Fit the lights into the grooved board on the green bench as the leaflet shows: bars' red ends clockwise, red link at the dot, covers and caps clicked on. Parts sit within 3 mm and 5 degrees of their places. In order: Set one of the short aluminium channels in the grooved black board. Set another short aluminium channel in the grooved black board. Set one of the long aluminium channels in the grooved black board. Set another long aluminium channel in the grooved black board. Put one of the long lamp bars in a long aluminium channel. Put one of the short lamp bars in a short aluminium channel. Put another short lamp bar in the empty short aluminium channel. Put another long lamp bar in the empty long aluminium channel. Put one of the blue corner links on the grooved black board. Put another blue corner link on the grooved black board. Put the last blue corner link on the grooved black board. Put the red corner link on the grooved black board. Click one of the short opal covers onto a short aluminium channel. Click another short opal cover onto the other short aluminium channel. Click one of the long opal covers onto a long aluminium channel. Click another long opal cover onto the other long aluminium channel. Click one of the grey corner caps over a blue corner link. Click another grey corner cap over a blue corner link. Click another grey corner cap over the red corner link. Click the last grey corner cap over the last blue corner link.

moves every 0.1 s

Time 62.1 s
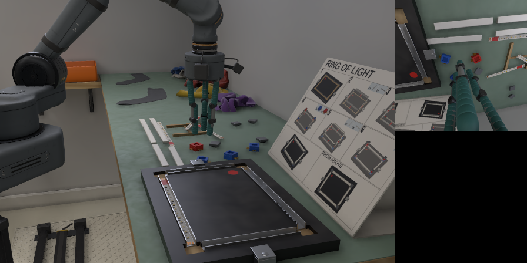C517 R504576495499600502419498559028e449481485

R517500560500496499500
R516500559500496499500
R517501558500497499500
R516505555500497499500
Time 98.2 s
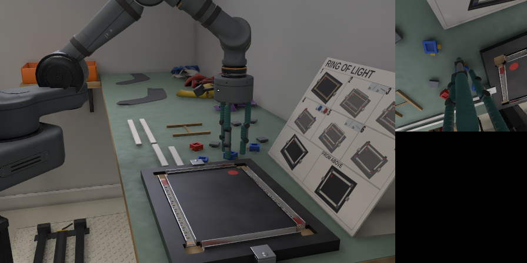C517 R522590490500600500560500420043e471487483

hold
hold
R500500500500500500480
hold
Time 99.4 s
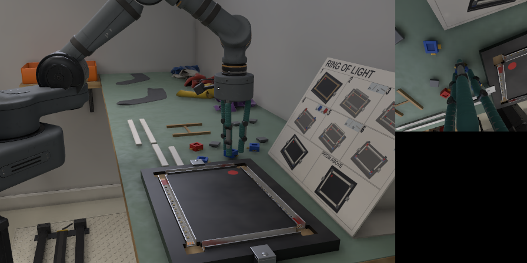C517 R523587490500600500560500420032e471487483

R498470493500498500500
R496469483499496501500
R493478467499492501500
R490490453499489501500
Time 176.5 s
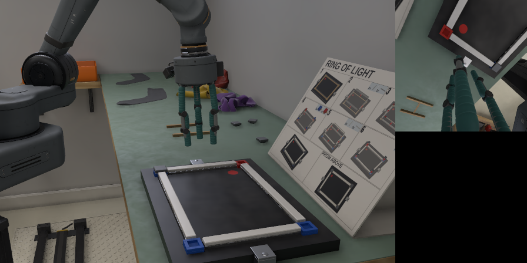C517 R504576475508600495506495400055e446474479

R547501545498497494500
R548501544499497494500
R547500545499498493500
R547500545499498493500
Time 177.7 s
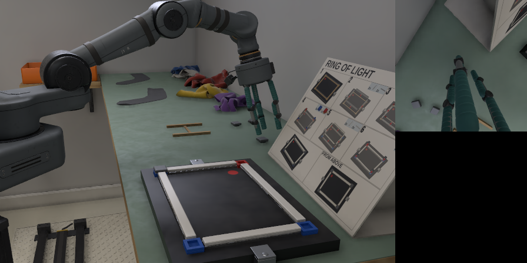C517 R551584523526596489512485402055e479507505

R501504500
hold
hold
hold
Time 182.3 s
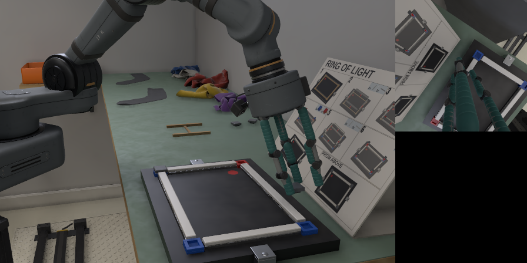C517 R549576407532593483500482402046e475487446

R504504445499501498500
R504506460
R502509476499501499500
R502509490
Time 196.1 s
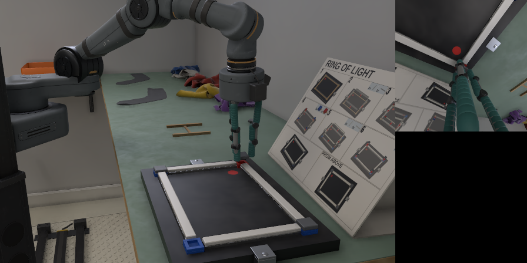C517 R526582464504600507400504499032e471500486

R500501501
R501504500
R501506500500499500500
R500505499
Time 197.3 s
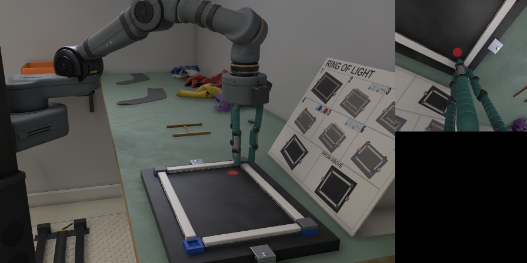C517 R526585464500600501400500498032e473502488

hold
R500501500
hold
hold
R500504500
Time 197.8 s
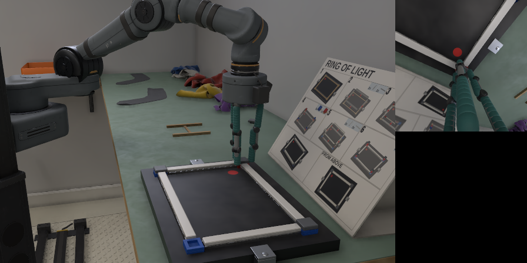C517 R526585464500600500400500498032e473502489

R500507500
R500507500
hold
hold
R500503500
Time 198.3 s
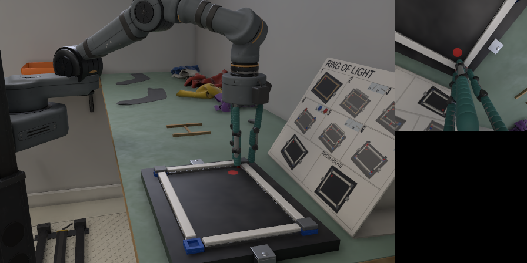C517 R526585464500600500400500498032e474502489

R500500500500500500510
R500500500500500500507
hold
hold
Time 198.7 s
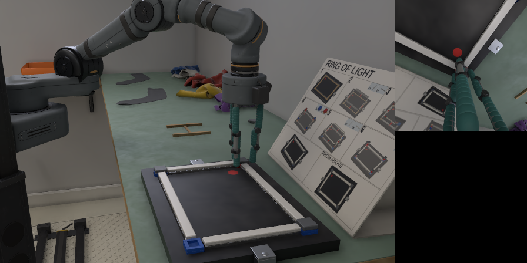C517 R526585464500600500400500498039e473502489

hold
hold
R500489500
R500479501500499500516
R502479506500496500500
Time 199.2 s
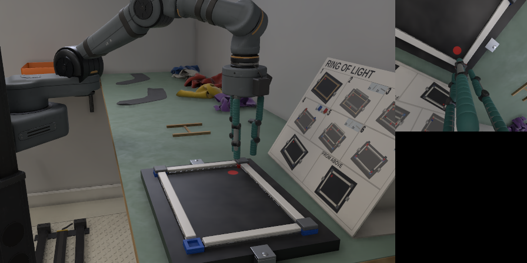C517 R526579464500600500400500497040e473500489

R504484514501492499500
R507491527501484498500e496495517
R509496538501476496500
R510499547500471495500
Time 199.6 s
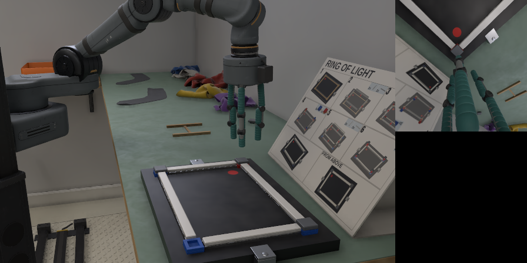C517 R529576478504600502405505469055e471497495

R511500549500469495500
R512499550499469495500
R512500550499469495500
R512500550499469494500
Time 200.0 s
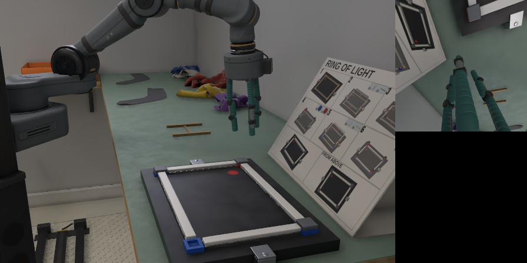C517 R533576500511599504431511428055e469494508

R511500549498469494500
R511500549498469494500
R512500550497470493500
R512500550497470493500
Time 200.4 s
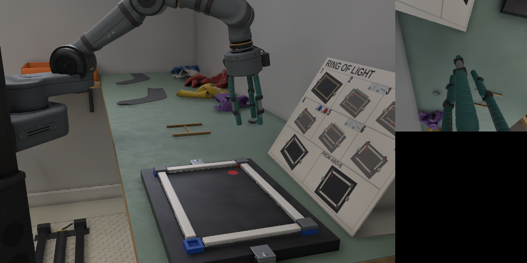C517 R537576519517598507467512406055e467493519

R511500550496470493500
R512500549495470493500
R512500551495469492500
R512500550495470492500
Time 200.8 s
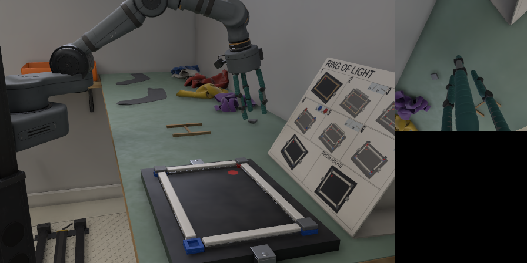C517 R542576544524597510520505402055e466494530

R512499549494471492500
R512499549494470492500
R512501549493470492500
R512504546493473491500
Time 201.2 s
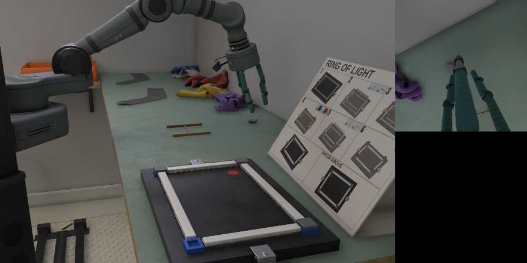C517 R547576566530594512561491421055e468498540

R510509542494476492500
R507515531496482494500e502516516
R505520518498489496500
R503516507499495498500
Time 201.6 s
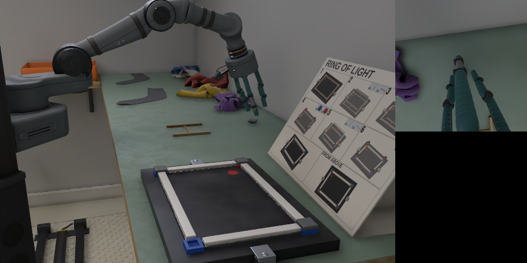C517 R549583578534593515577481439055e469504547

R501509502
hold
hold
hold
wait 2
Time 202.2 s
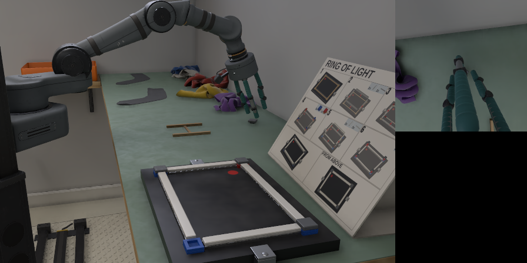C517 R549585578534593515577481439055e469505548

R500500499
hold
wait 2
R500507499
R500512499500501500500
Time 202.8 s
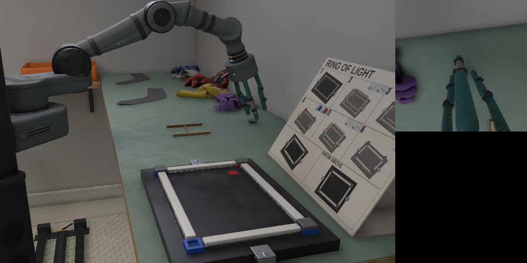C517 R549586577534593515577481439055e469506547

R501513499
R500509500
R500505500
R500502501
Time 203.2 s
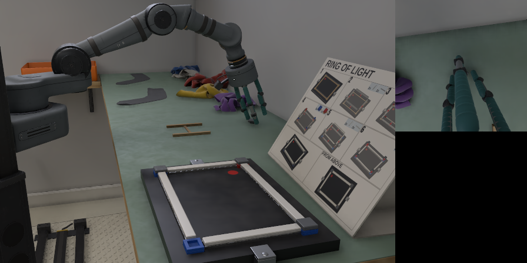C517 R549590577535593515576481438055e469507548

hold
hold
R500500500500500500485
hold
hold
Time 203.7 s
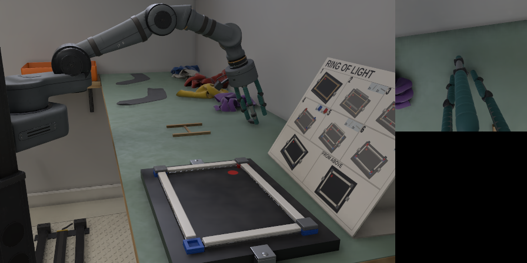C517 R549590577535593514576481438051e470508548

hold
hold
hold
R500500500500500500492
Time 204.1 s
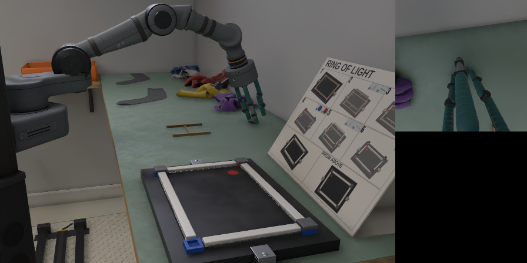C517 R549590577535593514576481438046e470508548

hold
hold
hold
hold
R500489500
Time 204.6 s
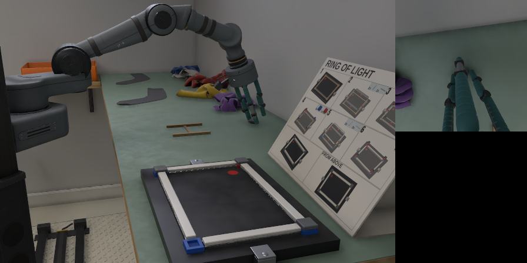C517 R549590577534593514576481438046e470508548

R499478498
R497470492501502501500
R495469482501506503500
R491478465501512505500
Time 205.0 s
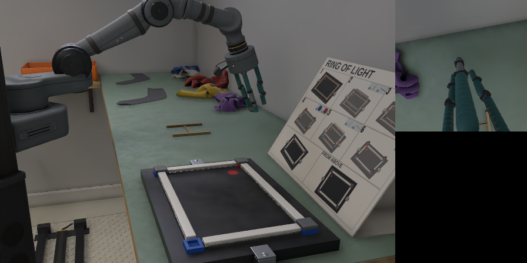C517 R548579573534593514574483435045e468501545

R487490451502517506500
R483497442502520507504
R481499438501521508500
R482501435500522508500
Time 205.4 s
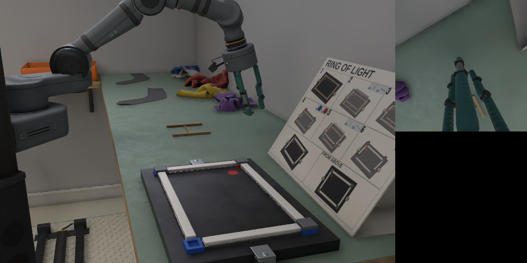C517 R541575546527596507551492414046e464493535

R482501435500523508500
R482501436500523507500
R482501436500523507500
R481501435499523506500
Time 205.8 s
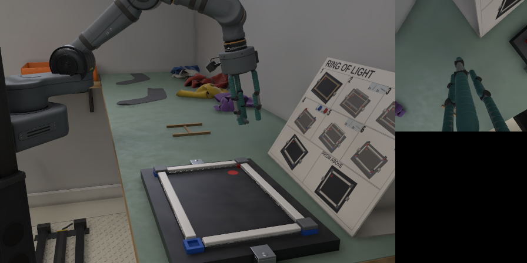C517 R535576518519598499519496402046e463489523

R481501435498523506500
R482500436498523505500e501502475
R482500437498523504500
R482500437497523504500
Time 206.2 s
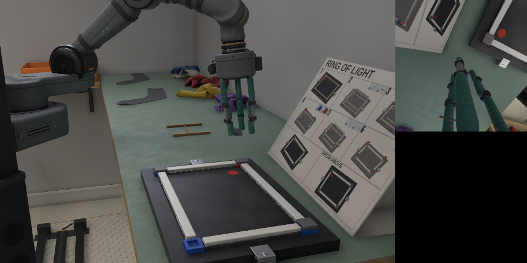C517 R527576490511599491484493401046e463489511

R482500436496523504500
R483501436496523503500
R482501437495522502500
R482500437495523502500
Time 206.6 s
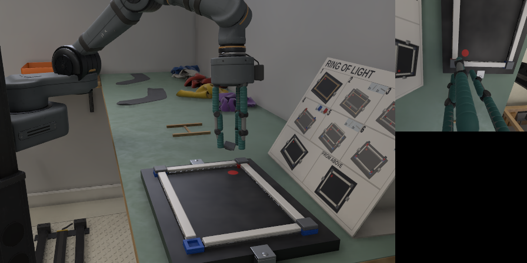C517 R521576465503599484456487411046e465491499

R482500437495523501500
R482501436494522501500
R482500436493522501500
R483500438493522500500
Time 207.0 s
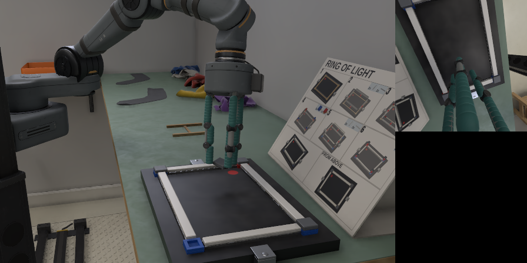C517 R513576433494597475426479437046e468495484

R483500437493522499500
R482500436492522499500
R482500436492521499500
R482501436491521498500
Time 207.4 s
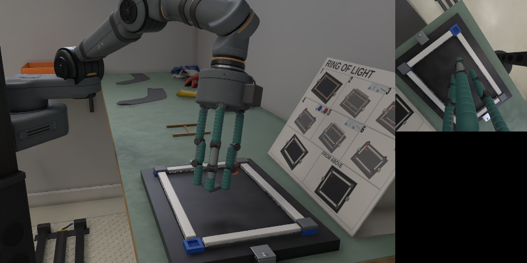C517 R507576409486594469410475463046e470501467

R482501437491521497500
R484502441491519497500
R486503447491517497500
R490506461493512498500
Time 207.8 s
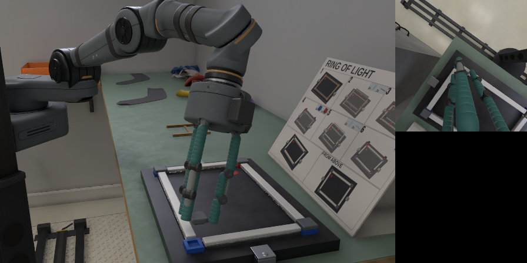C517 R500577380479590462403476498046e471511450

R494508476495507499500
R498508490497503499500
R501507498e501509501
hold
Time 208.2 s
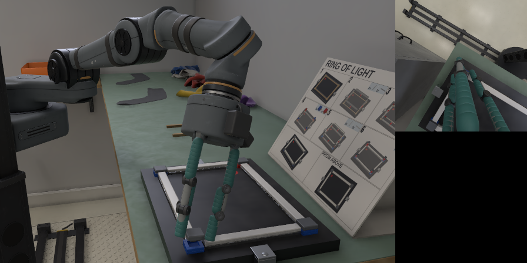C517 R499580376478589460403478503046e472516446

hold
hold
R499501500
R499504501500500501500
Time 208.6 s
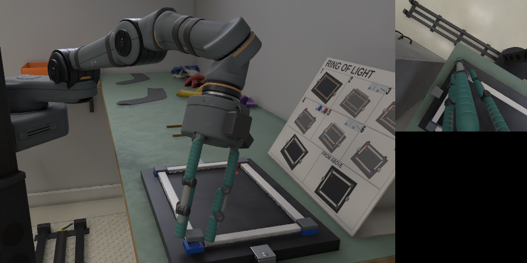C517 R499580376478589460403478503046e472516446

R499505501500499502500
R499505500
R499504500
R499503501
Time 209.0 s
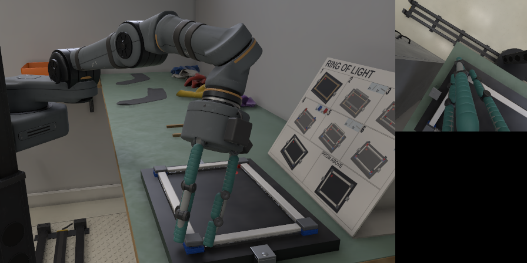C517 R498583376477589459403476502046e472517446

R500501502
R501502502502500500500
R501503500504500498500
R499502498505500497500
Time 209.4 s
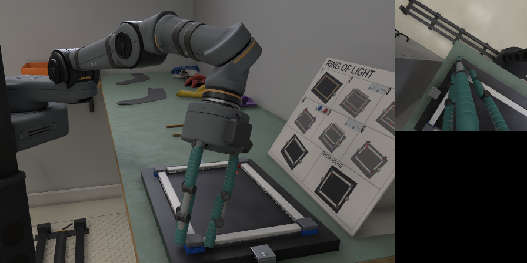C517 R499583377479590463403477501046e472517445

R498502498505500497500
R500502499504500498500
hold
hold
